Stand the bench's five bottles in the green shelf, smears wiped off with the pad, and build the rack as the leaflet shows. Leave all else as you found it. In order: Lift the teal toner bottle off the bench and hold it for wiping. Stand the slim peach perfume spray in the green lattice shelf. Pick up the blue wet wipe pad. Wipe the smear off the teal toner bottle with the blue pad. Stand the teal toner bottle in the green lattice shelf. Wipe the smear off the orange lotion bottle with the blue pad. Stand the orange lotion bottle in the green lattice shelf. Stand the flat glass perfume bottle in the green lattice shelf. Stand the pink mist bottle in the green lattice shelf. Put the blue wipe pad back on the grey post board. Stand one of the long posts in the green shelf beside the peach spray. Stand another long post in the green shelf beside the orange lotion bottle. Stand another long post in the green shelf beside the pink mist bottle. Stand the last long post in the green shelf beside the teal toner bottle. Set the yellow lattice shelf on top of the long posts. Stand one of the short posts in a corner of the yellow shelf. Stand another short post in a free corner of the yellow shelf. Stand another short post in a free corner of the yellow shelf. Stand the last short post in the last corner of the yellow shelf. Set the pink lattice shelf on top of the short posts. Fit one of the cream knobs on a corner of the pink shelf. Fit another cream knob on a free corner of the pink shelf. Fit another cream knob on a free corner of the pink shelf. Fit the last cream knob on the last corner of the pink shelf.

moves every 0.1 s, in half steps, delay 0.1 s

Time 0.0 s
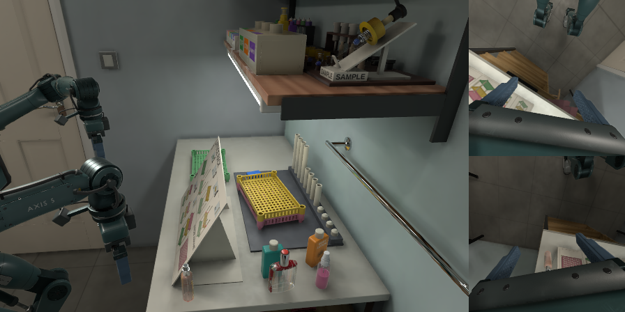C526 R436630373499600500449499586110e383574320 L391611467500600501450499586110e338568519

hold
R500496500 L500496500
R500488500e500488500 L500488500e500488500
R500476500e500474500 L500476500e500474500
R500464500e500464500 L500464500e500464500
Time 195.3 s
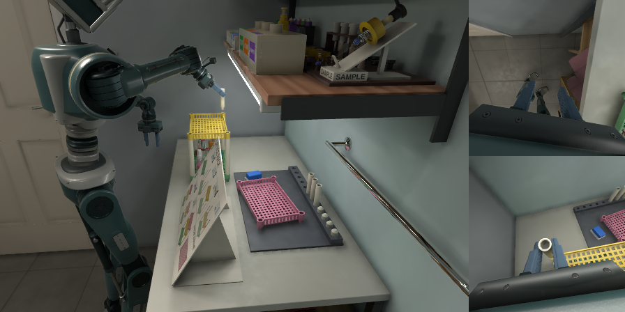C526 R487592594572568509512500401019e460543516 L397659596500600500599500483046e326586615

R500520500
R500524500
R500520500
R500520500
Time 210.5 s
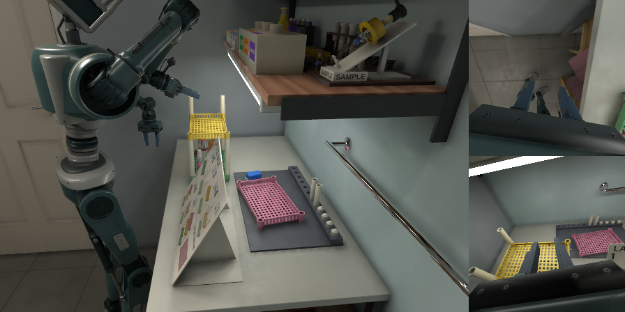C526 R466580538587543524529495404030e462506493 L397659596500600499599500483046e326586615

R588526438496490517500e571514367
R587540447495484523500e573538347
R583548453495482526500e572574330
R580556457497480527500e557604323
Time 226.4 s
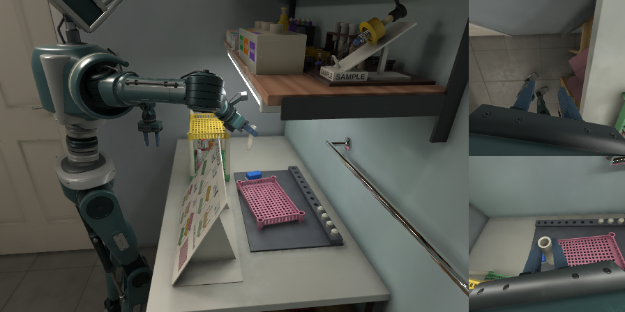C526 R516605512568564534541505409020e483547421 L397659596500600500599500483046e326586615

R404444526500494512500
R412434522499496509500
R423422519500498507500
R440410516500502504500
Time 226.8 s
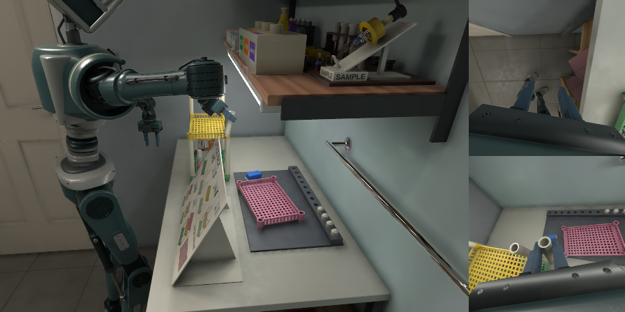C526 R496593516562569537544508411020e483541424 L397659596500600500599500483046e326586615

R453402517498506499500e499436538
R461404532499510487500e502424570
R460416551500514478500e502422608
R453450570499514476500e497432645
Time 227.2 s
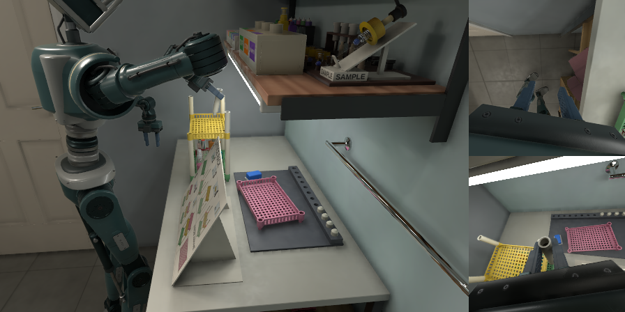C526 R485571523570564532539504408020e484523440 L397659596500600500599500483046e326586615

R444482583501514477500e486450669
R443506589501512479500e465458675
R443522592501510484500e439454665
R452532593501510487500e428468649
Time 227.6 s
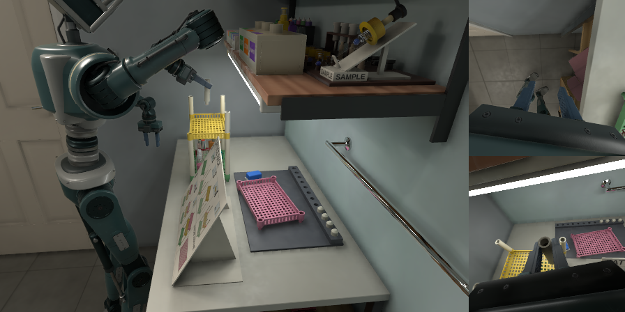C526 R473571541581552525530499405020e476513476 L397659596500600500599500483046e326586615

R459540593502510489500e437506631
R469552592502508494500e451536613
R479558591501506498500
R492564590501506503500
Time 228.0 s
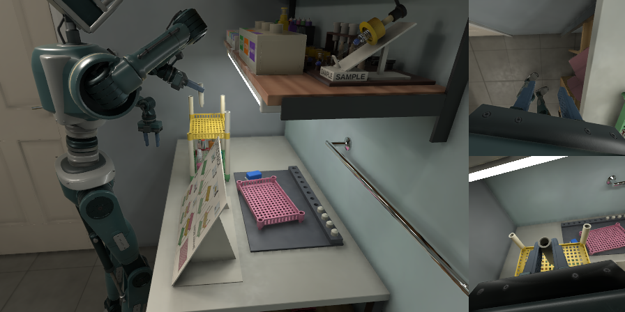C526 R467579558586548520523499403020e467515497 L397659596500600500599500483046e326586615

R502564582500506504500
R505542551
R502516518
hold
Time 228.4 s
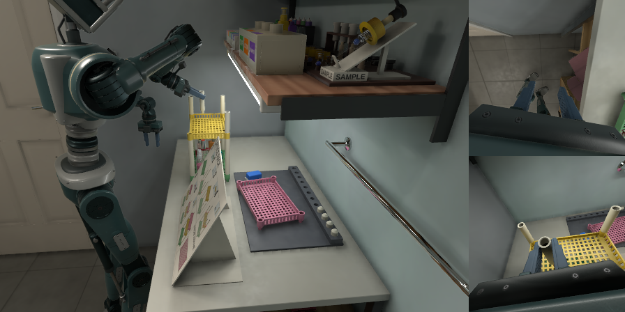C526 R466589572586549516519499402020e460526510 L397659596500600500599500483046e326586615

hold
hold
B498497501
R500500500 B494492504
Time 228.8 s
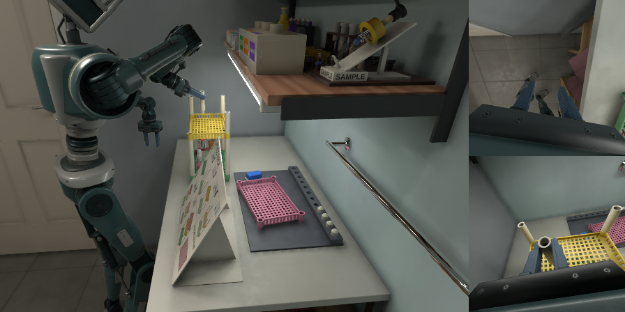C526 R467590572585549517520499402020e461526510 L397659596500600499599500483046e326586615

B490486507
B487481510
B484476512
B481471514
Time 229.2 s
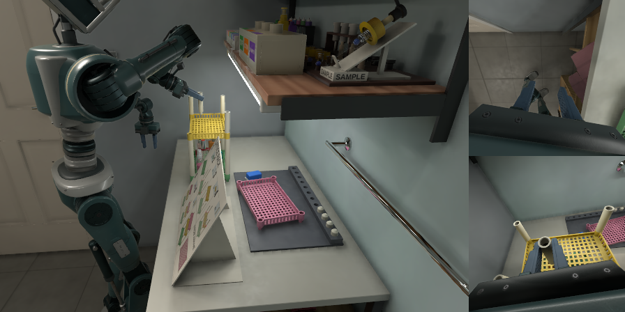C526 R465590565585549519523499403020e460526503 L394659587500600499599500486046e323586604

B478468515
B476466517
B475464518
B475463518
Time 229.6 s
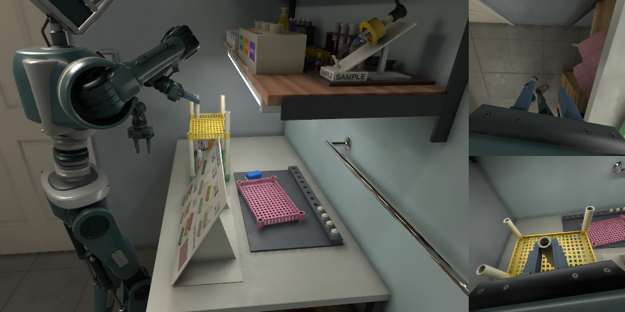C526 R461590552584549524528499404020e460526490 L390659571500600500600500491046e318586584

B476463518
B476464518
B477466517
B479469515
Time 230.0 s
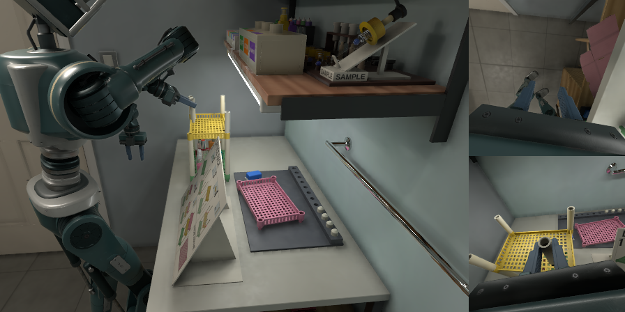C526 R459589538582549528533499405020e461526476 L387659553500600500600500496046e314586562

B482473513
B485477512
B488482509
B491488506
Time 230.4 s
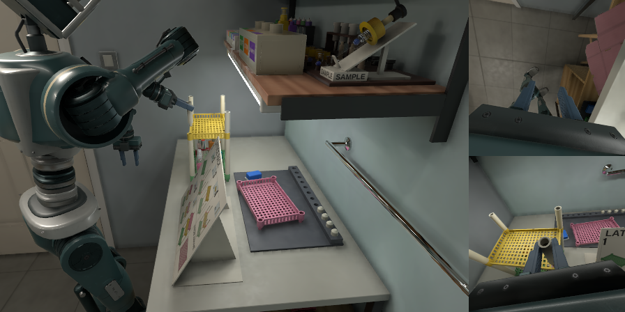C526 R458589529581549531536499407020e462526469 L386659542500600500600500500046e313586550

B495493503
hold
hold
hold
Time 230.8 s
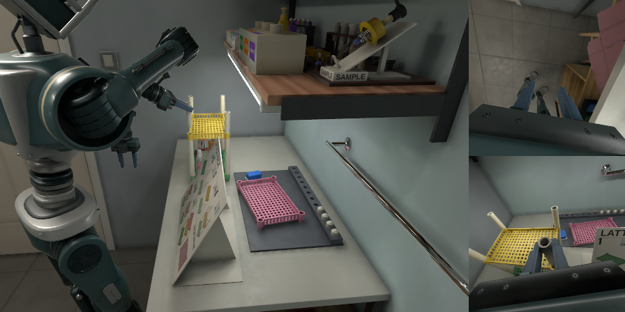C526 R458589527581549531536499407020e463526465 L385659539500600500600500501046e312586545

hold
hold
R499510499
R496518499
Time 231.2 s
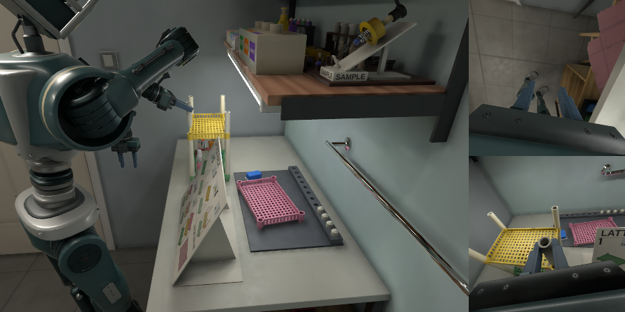C526 R458590527581549531536499407020e463526465 L385659539500600500600500500046e312586545

R496514499
hold
hold
R500510500
R500520500499500501500
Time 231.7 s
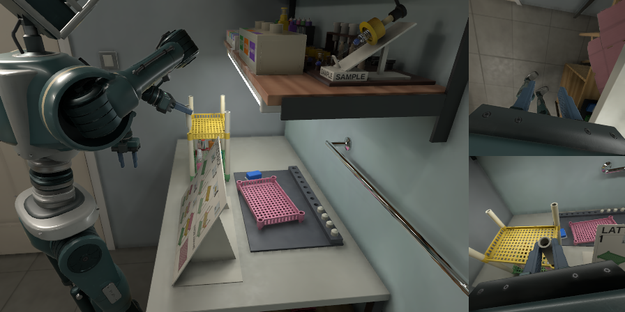C526 R457592527581549531536499407020e462528466 L385659539500600500600500500046e312586545

R500522500
R500518500
R500518500
R500520500
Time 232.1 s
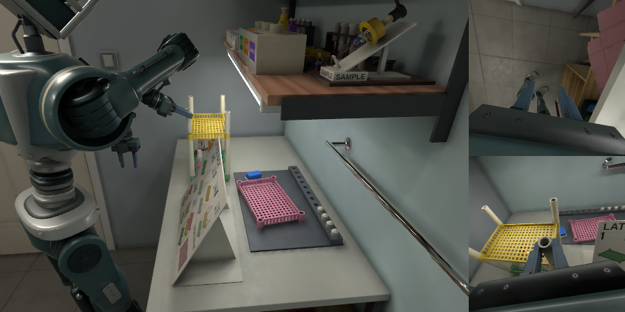C526 R457596527581550531536499407020e462530467 L385659539500600500600500500046e312586545

R500522500
R500530500
R501532499
R501530499
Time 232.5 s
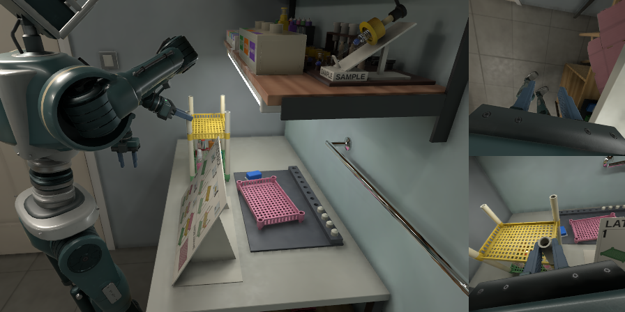C526 R457599527581549531536500407020e462532468 L385659539500600500600500500046e312586545

R501524499
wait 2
R501512499
R501504499
R501502499
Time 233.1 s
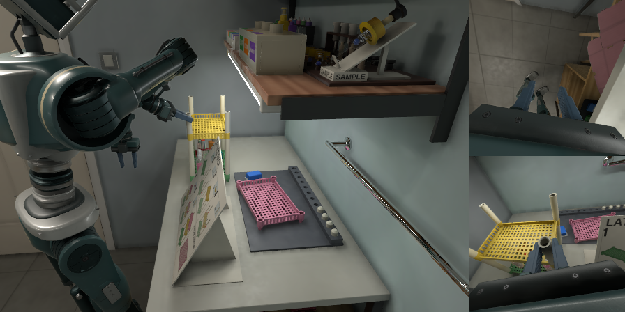C526 R457600527582548532536500407020e462533468 L385659539500600500600500500046e312586545

R499500499499500501515
R499500499499500501500
hold
hold
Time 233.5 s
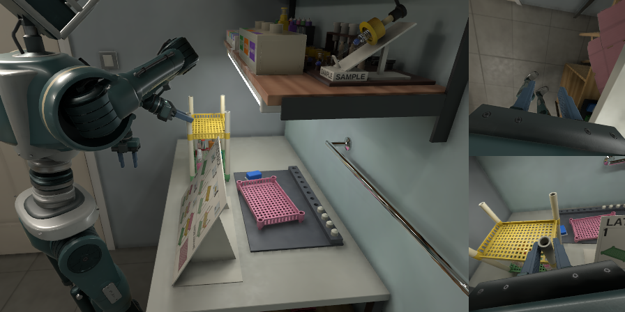C526 R457600527581550531537499407030e462533468 L385659539500600500600500500046e312586545

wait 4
R501500501
hold
hold
hold
R491486498
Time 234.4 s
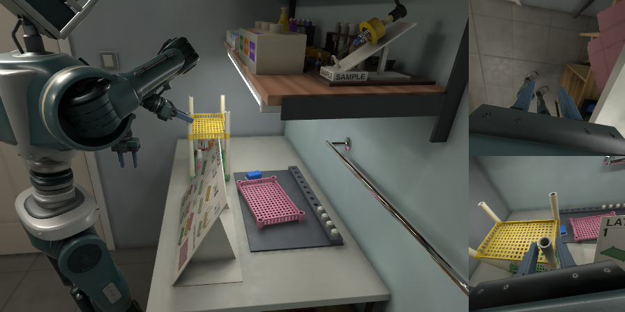C526 R457600527581550531536499407035e462533468 L385659539500600500600500500046e312586545

R483470492
R473450488
R468436487500500500487
R477434492e491460489
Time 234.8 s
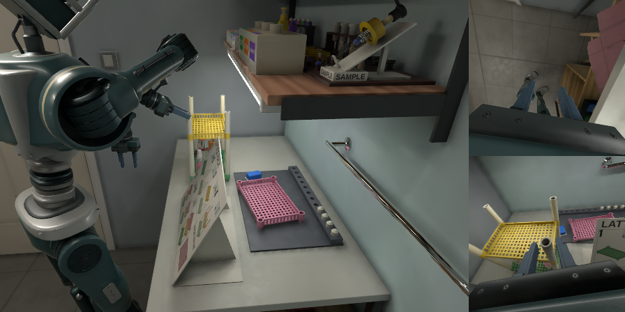C526 R454594526581550531537499407035e461529467 L385659539500600500600500500046e312586545

R491440498e494462486
R500442500
R500446500
R500466500
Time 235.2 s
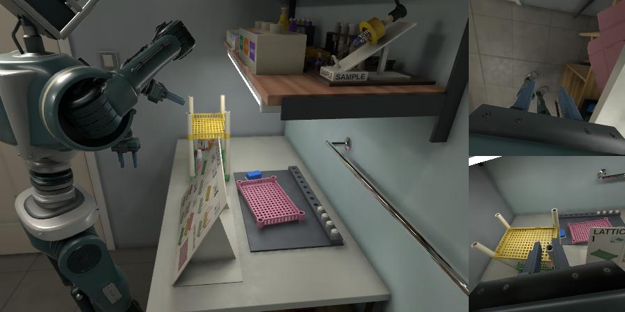C526 R451579525581550531537499407022e461520463 L385659539500600500600500500046e312586545

hold
hold
hold
hold
B501501499
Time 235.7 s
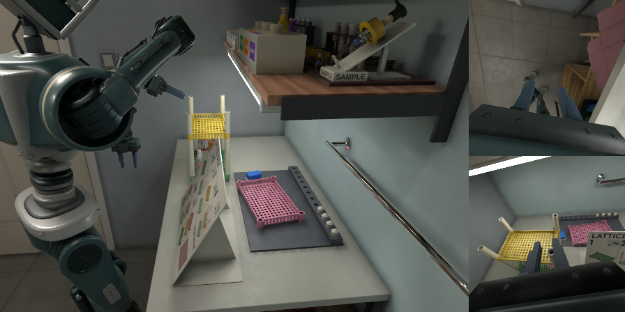C526 R451576525581550531536499407022e461519463 L386659539500600500600500500046e312586545

B503504496
B508511489
B513519481
B518526475
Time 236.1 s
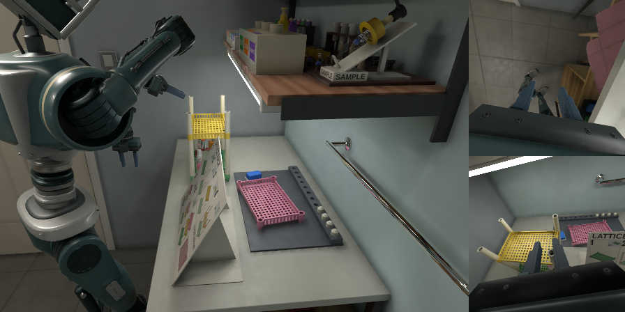C526 R452576525581550530535499406022e461519464 L387659541500600500600500499046e314586549

B521530471
R502500501 B522531469
B522530469
B520527472
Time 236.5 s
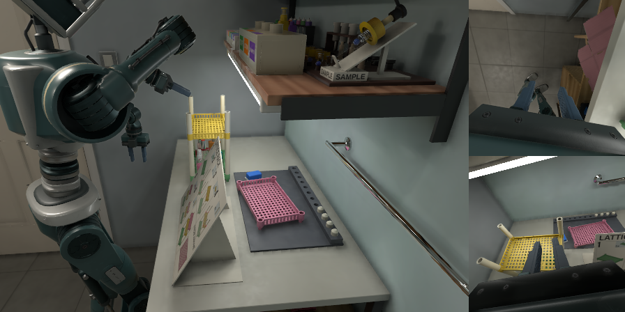C526 R458576535584550522526499403022e461519474 L394659556500600500599500490046e323586573

B516523477
B511516484
B506508492
hold
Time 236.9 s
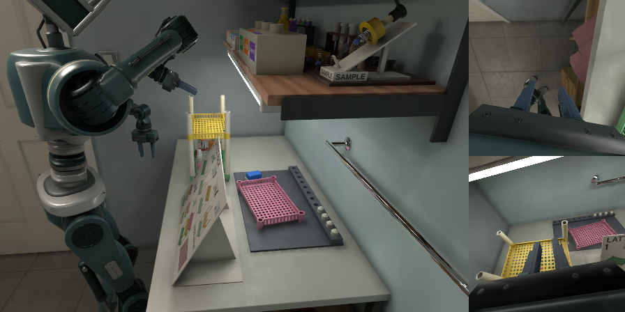C526 R462576541585550517520499402022e461519478 L400660566500600499599500483046e329586585

hold
hold
hold
hold
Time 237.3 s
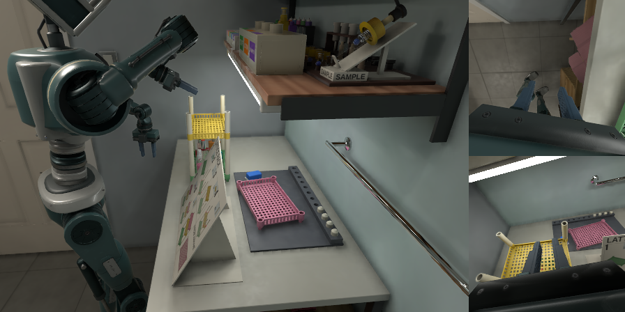C526 R462576540585550517520499402022e461519478 L400659566500600500599500483046e329586584

hold
R504502493
R522508462500504496500e502476482
R544516428501508491500e509466468
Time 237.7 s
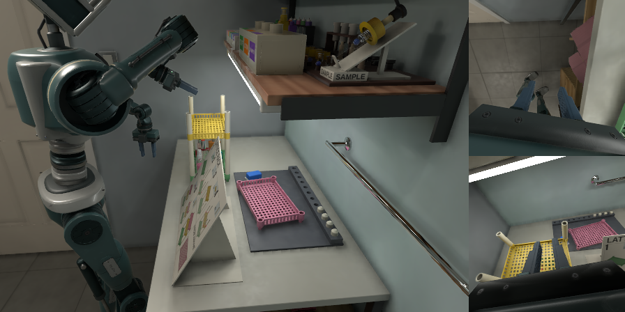C526 R463576540585550517520499402022e461519478 L400659566500600500599500483046e329586584

R553518410502510489500e509460460
R555522407502512489500e516470460
R555520407501512491500e525484457
R554522409502510494500e536494452
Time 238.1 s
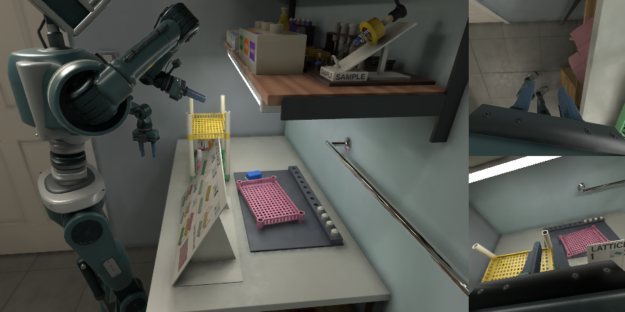C526 R473580523589543512513499401022e464512470 L400659566500600500599500483046e329586584

R554522409
R553522410500506500500
R553524410498504506500e548506422
R554526413498502511500e549508406
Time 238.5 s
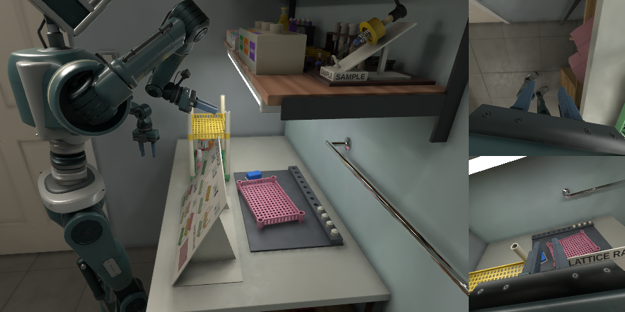C526 R485585503591541508508500400022e472511458 L400659566500600500599500483046e329586584

R558530418496498517500e548510386
R560536422496494524500e550530356
R563544431496490528500e550560335
R570552440495488530500e537588329
